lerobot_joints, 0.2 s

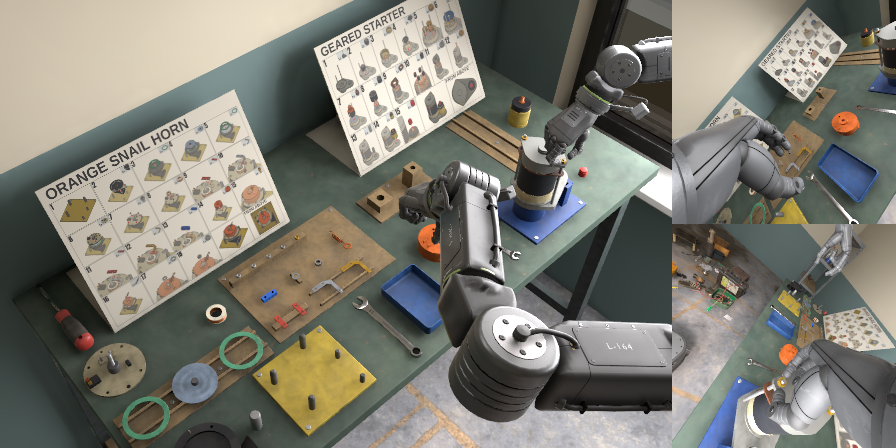R joints 96 47 -106 93 118 -51 -45, 531 -143 182, 0 -4 -100, 19 98 -4, 9, tips 15 25 90, 15 55 92, 5 36 62, -8 34 54, -18 33 49. L joints 125 61 -124 113 80 -51 42, 532 237 272, 0 0 -100, -97 26 0, 37, tips 13 -14 105, 20 -64 105, 6 -64 106, -8 -34 55, -18 -32 50. Torso joints 763. Base. Camera 23 863 1164, 51 -43 -74, -66 -75 -1
{"right_j1.pos": 96.2, "right_j2.pos": 46.8, "right_j3.pos": -105.9, "right_j4.pos": 92.9, "right_j5.pos": 117.8, "right_j6.pos": -50.9, "right_j7.pos": -45.1, "right_grip.pos": 11, "right_thumb_x.pos": 15.0, "right_thumb_y.pos": 24.5, "right_thumb_z.pos": 90.4, "right_index_x.pos": 14.7, "right_index_y.pos": 55.3, "right_index_z.pos": 91.7, "right_middle_x.pos": 4.8, "right_middle_y.pos": 36.4, "right_middle_z.pos": 62.0, "right_ring_x.pos": -8.4, "right_ring_y.pos": 33.5, "right_ring_z.pos": 53.9, "right_little_x.pos": -18.2, "right_little_y.pos": 33.2, "right_little_z.pos": 48.9, "left_j1.pos": 124.5, "left_j2.pos": 60.8, "left_j3.pos": -123.6, "left_j4.pos": 113.5, "left_j5.pos": 79.7, "left_j6.pos": -51.2, "left_j7.pos": 42.0, "left_grip.pos": 45, "left_thumb_x.pos": 12.9, "left_thumb_y.pos": -14.4, "left_thumb_z.pos": 104.6, "left_index_x.pos": 19.6, "left_index_y.pos": -63.7, "left_index_z.pos": 105.4, "left_middle_x.pos": 5.6, "left_middle_y.pos": -63.6, "left_middle_z.pos": 105.6, "left_ring_x.pos": -8.2, "left_ring_y.pos": -33.8, "left_ring_z.pos": 55.4, "left_little_x.pos": -18.2, "left_little_y.pos": -32.4, "left_little_z.pos": 50.0, "t1.pos": 763.2, "forward.pos": 0.0, "left.pos": 0.0, "turn_left.pos": 0.0}

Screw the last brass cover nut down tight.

{"right_j1.pos": 90.8, "right_j2.pos": 40.4, "right_j3.pos": -99.2, "right_j4.pos": 79.8, "right_j5.pos": 127.4, "right_j6.pos": -69.5, "right_j7.pos": -75.1, "right_grip.pos": 5, "right_thumb_x.pos": 15.0, "right_thumb_y.pos": 25.5, "right_thumb_z.pos": 89.4, "right_index_x.pos": 14.7, "right_index_y.pos": 53.2, "right_index_z.pos": 90.7, "right_middle_x.pos": 5.8, "right_middle_y.pos": 36.4, "right_middle_z.pos": 62.0, "right_ring_x.pos": -8.4, "right_ring_y.pos": 33.5, "right_ring_z.pos": 55.9, "right_little_x.pos": -18.0, "right_little_y.pos": 33.1, "right_little_z.pos": 49.1, "left_j1.pos": 124.4, "left_j2.pos": 60.8, "left_j3.pos": -123.7, "left_j4.pos": 113.6, "left_j5.pos": 79.4, "left_j6.pos": -51.0, "left_j7.pos": 42.2, "left_grip.pos": 45, "left_thumb_x.pos": 13.6, "left_thumb_y.pos": -14.5, "left_thumb_z.pos": 104.6, "left_index_x.pos": 19.5, "left_index_y.pos": -63.6, "left_index_z.pos": 105.4, "left_middle_x.pos": 5.6, "left_middle_y.pos": -63.7, "left_middle_z.pos": 105.5, "left_ring_x.pos": -8.2, "left_ring_y.pos": -33.9, "left_ring_z.pos": 54.9, "left_little_x.pos": -17.8, "left_little_y.pos": -32.4, "left_little_z.pos": 49.4, "t1.pos": 765.1, "forward.pos": 0.1, "left.pos": -0.1, "turn_left.pos": 0.0}
